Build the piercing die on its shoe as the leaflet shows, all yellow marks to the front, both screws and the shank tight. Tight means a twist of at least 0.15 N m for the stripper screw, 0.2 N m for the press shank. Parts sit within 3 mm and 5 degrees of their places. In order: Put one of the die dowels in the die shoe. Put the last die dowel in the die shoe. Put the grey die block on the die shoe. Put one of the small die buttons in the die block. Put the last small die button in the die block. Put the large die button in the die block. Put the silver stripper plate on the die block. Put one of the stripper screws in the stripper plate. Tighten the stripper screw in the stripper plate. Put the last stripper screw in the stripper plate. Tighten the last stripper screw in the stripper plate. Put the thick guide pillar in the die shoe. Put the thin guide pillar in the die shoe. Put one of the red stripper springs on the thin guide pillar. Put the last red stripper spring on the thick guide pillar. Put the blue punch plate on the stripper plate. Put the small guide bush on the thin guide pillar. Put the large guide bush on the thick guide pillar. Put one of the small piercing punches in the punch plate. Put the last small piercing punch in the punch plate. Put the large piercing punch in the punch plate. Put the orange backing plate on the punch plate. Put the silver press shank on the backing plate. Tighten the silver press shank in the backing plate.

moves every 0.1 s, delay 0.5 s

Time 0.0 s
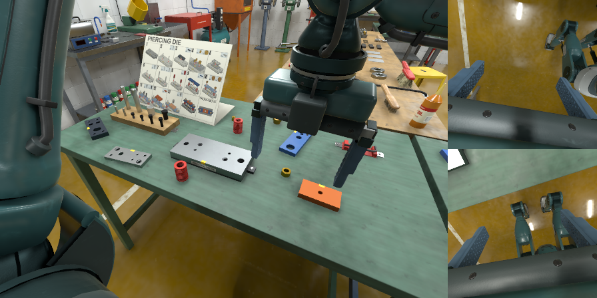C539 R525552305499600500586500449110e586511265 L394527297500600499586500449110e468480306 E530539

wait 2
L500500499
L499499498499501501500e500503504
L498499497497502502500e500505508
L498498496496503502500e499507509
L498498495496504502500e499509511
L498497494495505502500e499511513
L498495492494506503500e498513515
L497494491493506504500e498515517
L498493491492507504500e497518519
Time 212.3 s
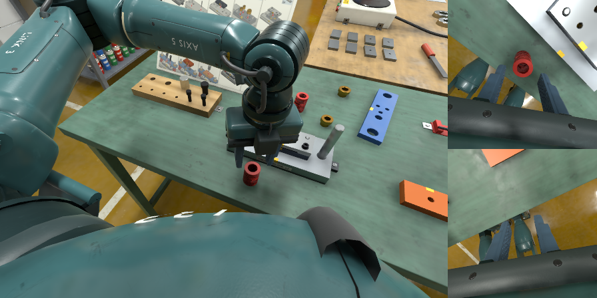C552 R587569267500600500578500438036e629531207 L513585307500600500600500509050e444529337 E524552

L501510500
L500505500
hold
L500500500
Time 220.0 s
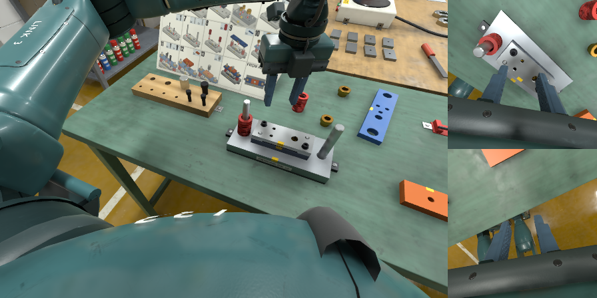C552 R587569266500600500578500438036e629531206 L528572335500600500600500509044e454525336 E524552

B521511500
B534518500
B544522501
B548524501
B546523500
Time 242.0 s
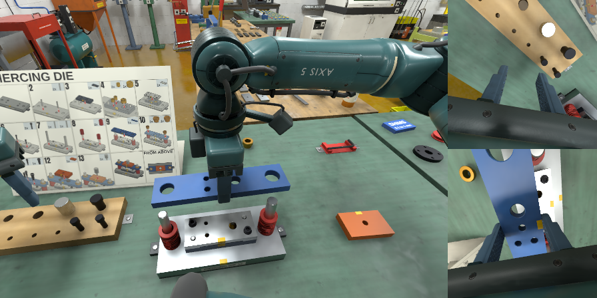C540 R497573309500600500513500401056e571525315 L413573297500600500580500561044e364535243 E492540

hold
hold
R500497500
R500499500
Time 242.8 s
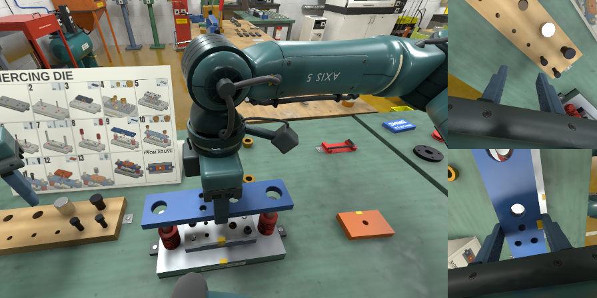C540 R496573301500600500513500401056e569524315 L413573297500600500580500561044e364535243 E492540

R500500500
R500500500
hold
hold
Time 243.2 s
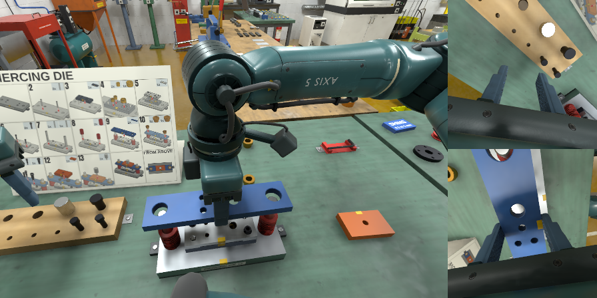C540 R496575301500600500512500401056e569525315 L413573297500600500580500561044e364535243 E492540

hold
R500505500
R500513499
R501516499
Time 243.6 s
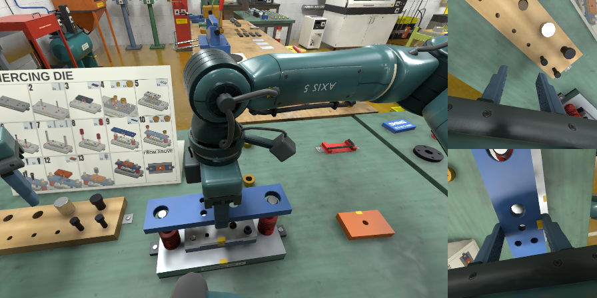C540 R496576301500600500512500401056e569526315 L413573297500600500580500561044e364535243 E492540

R500514499
R500511499
R500506499
R500500500
hold
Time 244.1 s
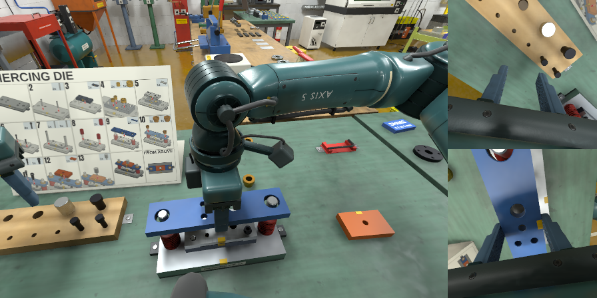C540 R496581301500600500512500401056e569529316 L413573297500600500580500561044e364535243 E492540

hold
R500496500
hold
hold
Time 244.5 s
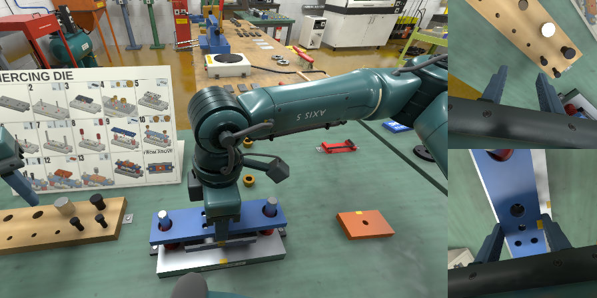C540 R496586301500600500512500401056e569531316 L413573297500600500580500561044e364535243 E492540

hold
R500500500500500500510
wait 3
R500497500
R501488500
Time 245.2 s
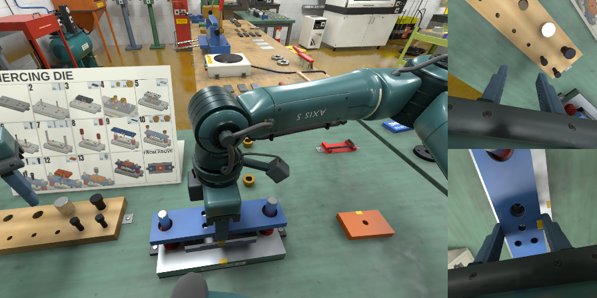C540 R496586301500600500512500401056e569531316 L413573297500600500580500561044e364535243 E492540

R504482507
R512483523
R518489538500500500482
R522497546
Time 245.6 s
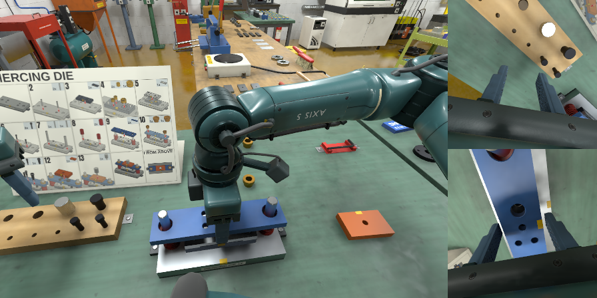C540 R496586302500600500512500401066e569531316 L413573297500600500580500561044e364535243 E492540

R523504547
R523510547500500499500
R521516544
R518526538
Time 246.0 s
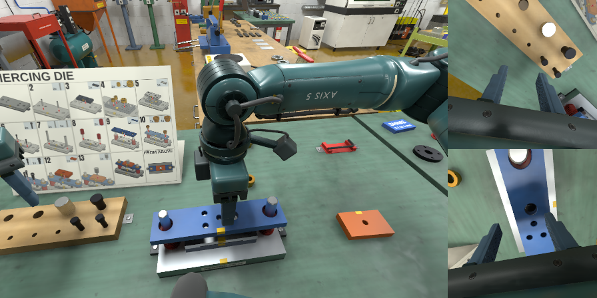C540 R501579311499600500512500401061e576529315 L413573297500600500580500561044e364535243 E492540

R514533529
R507531516
R503523506
R501511501
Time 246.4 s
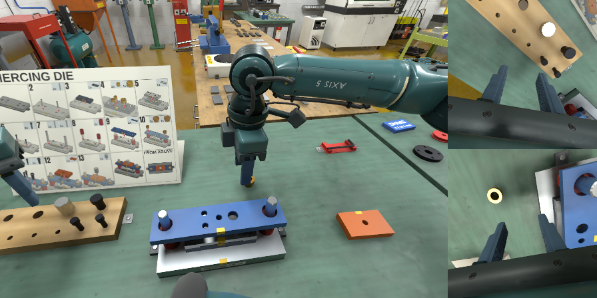C540 R511583331500600499512499401048e583533312 L413573297500600500580500561044e364535243 E492540

R500503500
hold
hold
hold
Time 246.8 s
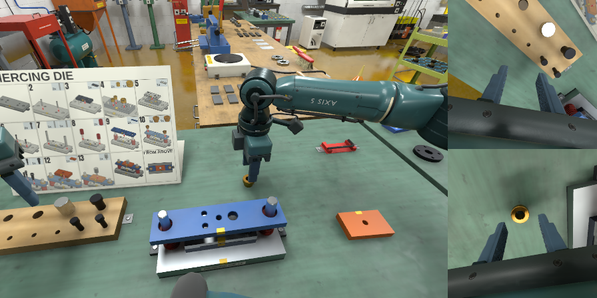C540 R515596339500600499512499401048e585540312 L413573297500600500580500561044e364535243 E492540

hold
R499500501
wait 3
R500506501500499500500
R501513501
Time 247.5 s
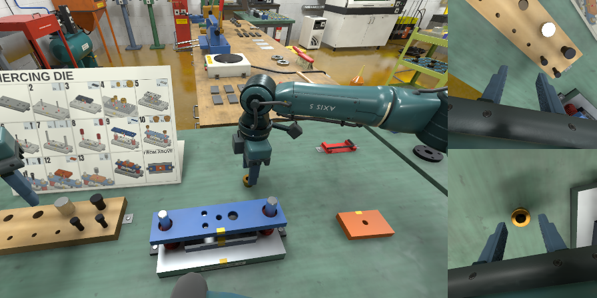C540 R515596339500600500512500401048e585540312 L413573297500600500580500561044e364535243 E492540

R501515501
R500512501
R499506500e498499501
hold
hold
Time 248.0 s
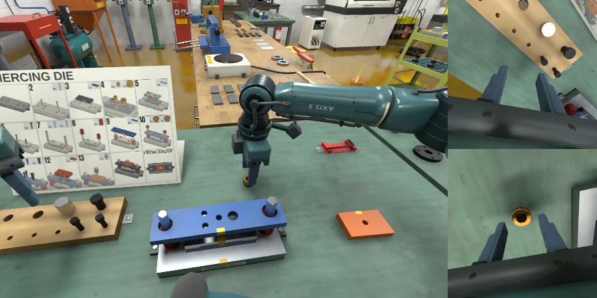C540 R515598340500600500513500401048e584542312 L413573297500600500580500561044e364535243 E492540

R500500500501500500460
R500500500501500500460
R500500500500500500460
R500500500500500500466
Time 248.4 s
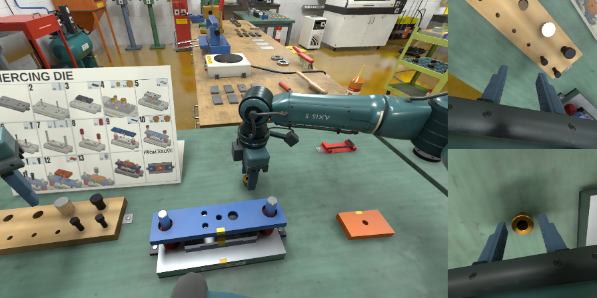C540 R515602340500600500513500401048e584542312 L413573297500600500580500561044e364535243 E492540

hold
hold
hold
hold
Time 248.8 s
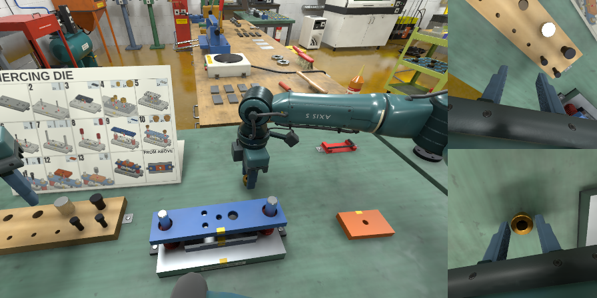C540 R515602340500600501513501401032e584542312 L413572297500600500580500561044e364535243 E492540

R499490498
R495479495
R487472488
R479470480
R474471475
R472474472
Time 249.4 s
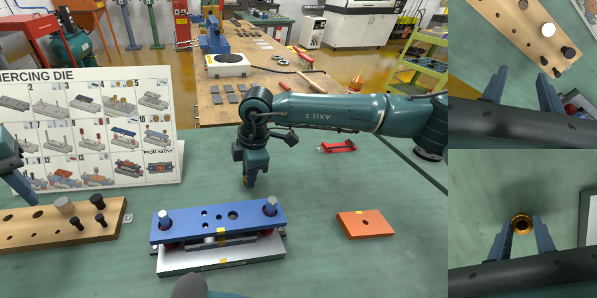C540 R515602340500600500513500401031e584541312 L413572297500600500580500561044e364535243 E492540

R471476471
R471477470
R470477470
R469478470
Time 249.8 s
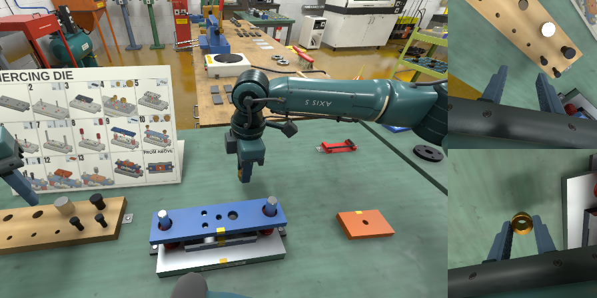C540 R508590333500600501513501401031e579535314 L413572297500600500580500561044e364535243 E492540

R469479470
R469481469e467482499
R469483469
R471487471
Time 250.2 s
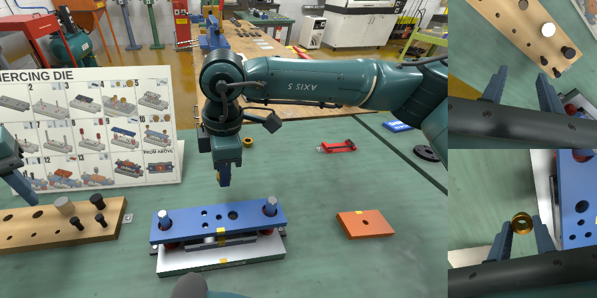C540 R495579320500600501513501401031e567529317 L413572297500600500580500561044e364535243 E492540

R478496478
R485504486
R493505493
hold
